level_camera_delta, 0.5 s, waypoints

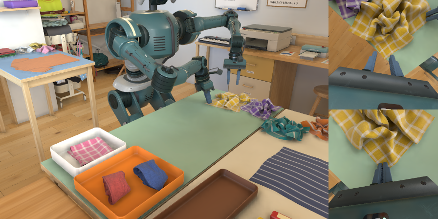R 218 549 1273, 29 95 10, 28 1 -96, 3. L 359 495 1390, -3 99 -14, -98 0 19, 35. Base. Camera 565, 0 42 91, 100 1 0

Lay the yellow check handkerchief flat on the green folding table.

R497500500500500501503 L499503500 B500500500
